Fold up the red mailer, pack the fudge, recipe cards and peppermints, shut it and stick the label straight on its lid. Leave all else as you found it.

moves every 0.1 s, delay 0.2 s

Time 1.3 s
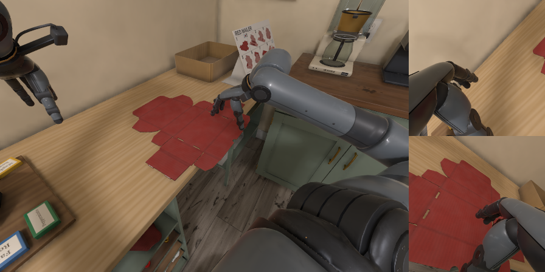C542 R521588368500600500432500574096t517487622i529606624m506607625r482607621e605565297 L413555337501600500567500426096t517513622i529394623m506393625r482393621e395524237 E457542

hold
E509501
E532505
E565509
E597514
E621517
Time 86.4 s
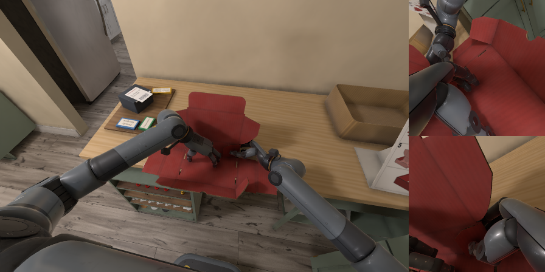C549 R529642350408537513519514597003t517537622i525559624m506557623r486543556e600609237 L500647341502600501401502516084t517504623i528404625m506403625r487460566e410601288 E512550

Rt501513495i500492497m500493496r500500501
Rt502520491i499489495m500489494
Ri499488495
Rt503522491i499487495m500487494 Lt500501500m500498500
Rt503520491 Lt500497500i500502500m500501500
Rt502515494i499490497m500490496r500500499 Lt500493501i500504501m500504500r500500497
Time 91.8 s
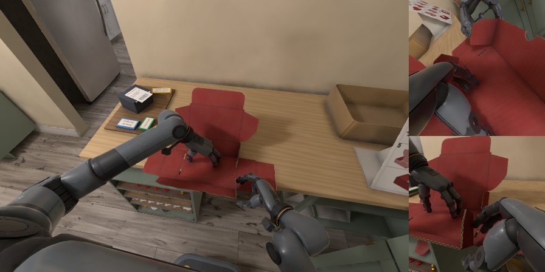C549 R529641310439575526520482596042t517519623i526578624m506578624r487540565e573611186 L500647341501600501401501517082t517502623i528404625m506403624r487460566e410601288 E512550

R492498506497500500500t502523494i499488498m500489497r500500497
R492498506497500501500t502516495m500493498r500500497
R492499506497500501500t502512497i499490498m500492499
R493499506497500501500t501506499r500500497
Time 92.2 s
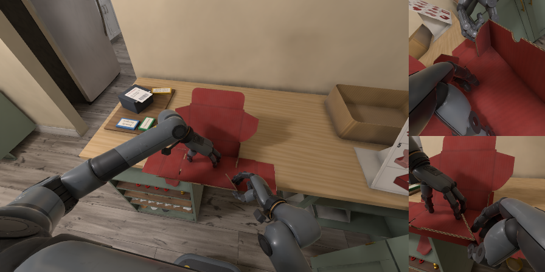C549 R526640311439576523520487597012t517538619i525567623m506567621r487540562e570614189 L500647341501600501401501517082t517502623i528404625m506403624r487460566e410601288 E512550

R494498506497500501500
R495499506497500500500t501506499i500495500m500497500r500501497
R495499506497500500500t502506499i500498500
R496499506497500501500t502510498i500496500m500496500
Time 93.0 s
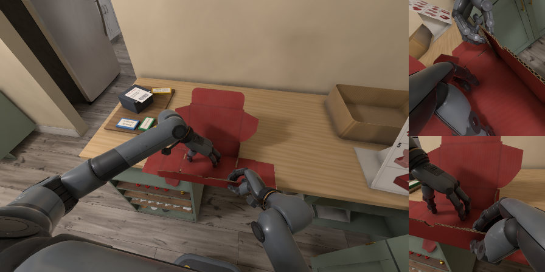C549 R522640315438577514520498598001t516541620i525560623m506559621r487542557e568618197 L500647341501600501401501516082t517503623i528404625m506404624r487460566e410601288 E512550

R498499512490500502500t504517492m500495498
R498499512490500502500t504520491i499488496m500492497
R498499509494500502500
Rm500492497
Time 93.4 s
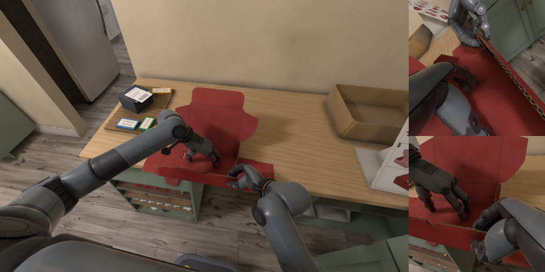C549 R522640318436576503519513597001t516541620i525560623m506557621r486543556e569621206 L500647342502600502401501516082t517503623i528404625m506405624r487460566e410601288 E512550

Rt505521490i499488496
hold
R498499503
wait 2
R499499501504500500500t504516494i499492497m500495498
R500498500507500499500t502510497i500495499m500497499
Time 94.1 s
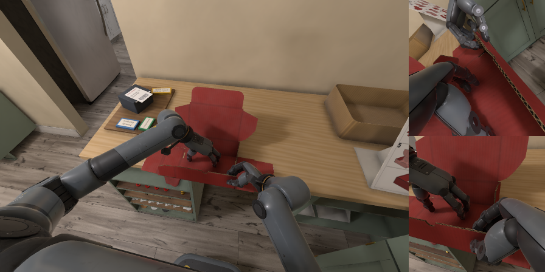C549 R522640318435576502520514597001t516541620i525559623m506557621r486543556e569621207 L500647342502600502401501516082t517503623i528404625m506405624r487460566e410601288 E512550

R501498499508500498500t501504499i500498500m500499500
R502498498509500498500t500500499i500500499m500500499
R502499498509500499500t500500499i500501499m500501499
R503499497509500499500t500502499i500500499m500500499
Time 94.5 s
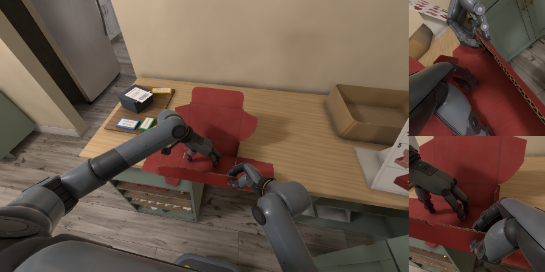C549 R522639317437577510520504598002t516539621i525559624m506557622r486543556e569620202 L500647341502600502401501516082t517503623i528404625m506405624r487460566e410601288 E512550

R507497495508501499500t500503499m500501500
R510494493507501499500t500501499i500503501m500504501
R511490492506500498500t501490500i501512501m500512502r500498504 L499509498
R510486491504500498500t501493501i501509501m500506502r500499505
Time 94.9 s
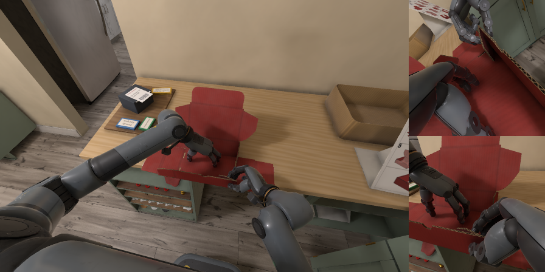C549 R525637315439576521521490597008t516535622i525561623m506558621r486543556e569617194 L500647341501600502401501516082t517503623i528404625m506405624r487460566e410601288 E512550

R509481489502499497500t501487501i501511500m500509502r500498506
R508478490500497496500t501485501i501509501m500509502r500499505 L498509498
R506483497500493494500i501506500m500509501r500499505
R504489505502488492500t500495501i500502501m500506501e538496521
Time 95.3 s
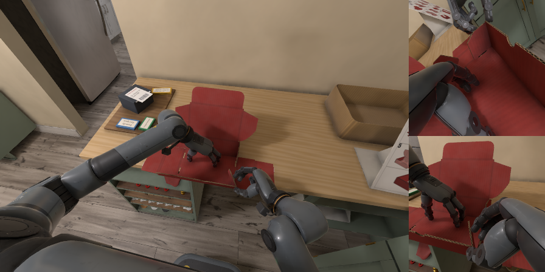C549 R529629310442578523518485597033t517522623i526574624m506569624r487541563e573614189 L500647341502600502401501516082t517503623i528404625m506405624r487460566e411601288 E512550

R504493508502485491500t500501500i500499500m500503500e547493529
R504494509502484491500r500500501e543491531
R502494510503484491500t500502500r500500501e536490531 L498509498
R503494510503484491500e532488530
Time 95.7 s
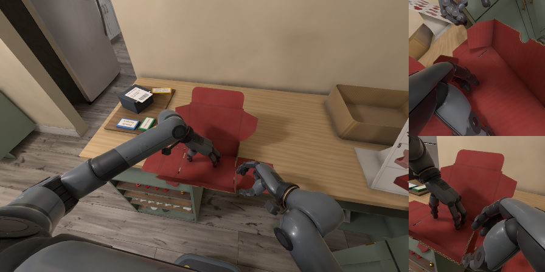C549 R531626311448584515499482598043t517516623i526576625m506575625r487540566e590611200 L500647341502600502401501516082t517503623i528404625m506405624r487460566e410601288 E512550

R503494509502484491500
R503494508502484490500
R503495509503484490500
R502494509503484491500
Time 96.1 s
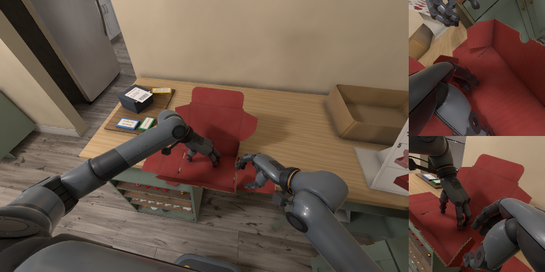C549 R532623315460592506469480593041t517518623i526576625m506576624r487540567e603605214 L500647341502600502401501516082t517503623i528404625m506405624r487460566e410601288 E512550

R502494509503484491500
R502495508502485491500 L497507498t500496501i500504500m500501501
R503495508502485491500 L497498500t500487502i499509501m500505501r500500499
R503494508503484491500 L493488502499501502500t501477501i499514500m500511500r500500497
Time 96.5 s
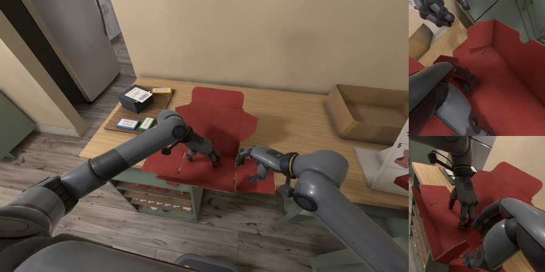C549 R534621318472596503447482583041t517518623i526576625m506576624r487540567e611598226 L500647341502600502401501516082t517503623i528404625m506405624r487460566e410601288 E512550

R501493508503484491500 L481480504499501499500t502467498i499517500m500517499
R501494507503484490500 L468479504499501497500t502471496i499515499m500515498r500500497
R501495506503484490500 L458483505499501496500t499510499i500499499m500501500r500500503e478490486
R501495506502486491500 L453485507499501494500t499515501i500499500m500501501
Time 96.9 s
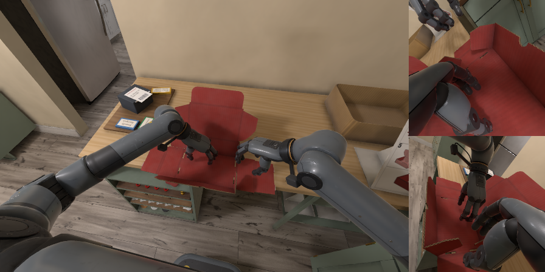C549 R535619321487599502424489564041t517518623i526576625m506576624r487540567e615592237 L491640342503600500402503517034t518472623i526423625m506420624r487460563e405597286 E512550

R501497504501491495500 L455488513498502494500t499511501i500503500m500503501r500500504
R501499501 L459491518498503494500t500497500i500505500m500504501
L463493522498505493500i500505500m500505500
R499501501500500500500t500497500i500503500m500503500 L465494524498505493500t500494500i500505500m500505500
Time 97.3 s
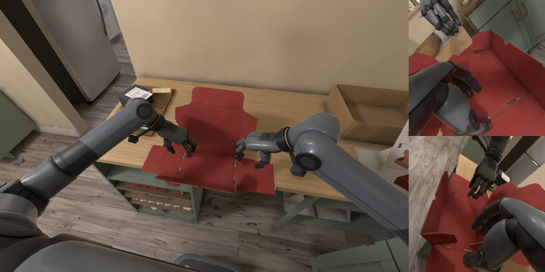C549 R536618323496600503415495552041t517518623i526576625m506576624r487540567e616589243 L472635348512599498403512520042t517483624i526425625m506423625r487460567e398593282 E512550

R486506509500494499500t500491500i501509500m500509500 L467494524497504494500t500495500m500505500
R476509515499489498500t500486500i501514500m500514500 L472496520496502495500i499505500m500505500
R482506510499492499500t500483500i502517500m500517500 L484499512t500496500i499505500m500505500
Rt500486500i501513500m500513500 Lt500495500i499505500m500505500
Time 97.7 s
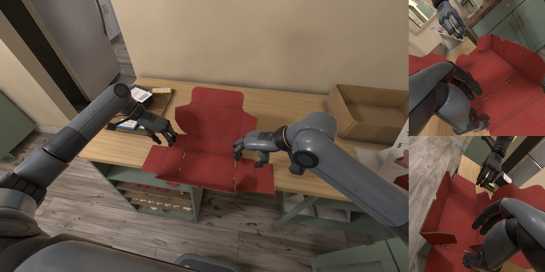C549 R532619326497600502412496547051t517513624i527581625m506581625r487540567e612590251 L460632357521597494406522525032t517477624i526429625m506428625r487460567e399591287 E512550

Rt500492500 Li499506500m500505500
R502499498 Lt500495500i499506500m500505500
L501500500t499495500i499506500m500505500
Lt499495500i499506500m500505500
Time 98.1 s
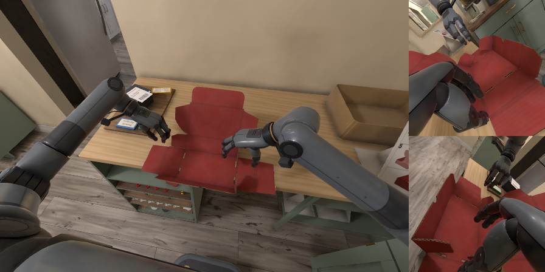C549 R529620327497600502410497543082t517497624i528596625m506596625r487540567e611590252 L457632359523597492406524525021t517472624i525436625m506434625r487460567e399591288 E512550

Lt500495500i499506500m500505500
Lt500495500i499506500m500505500
R489503505500495499500 L496500503497497498500t500494500i499506500m500505500
R474509514499489498500 L490501510493494497500t500494500i500505500m500505500
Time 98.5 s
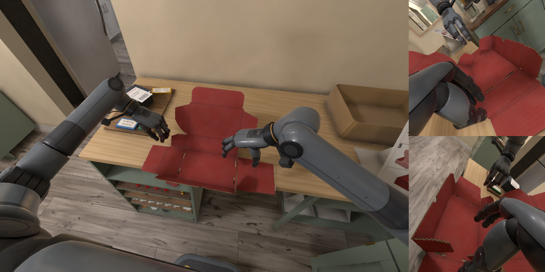C550 R530620327497600502410497543083t517497624i528596625m506596625r487540567e611590252 L458632358522597492406524525009t517467624i524443625m506440625r487460567e399590288 E512550

R469515519499487498500 L490504513491491497500t500494500m500506500
R473518518499489498500 L496505511489488498500t500496499i500503499m500502499
R481520513500493499500 L500504507488486499500t502485494i499509496m500507496r500500498
R488523509501496500500 L502502505489486499500t503476489i499513494m500511494r500500497
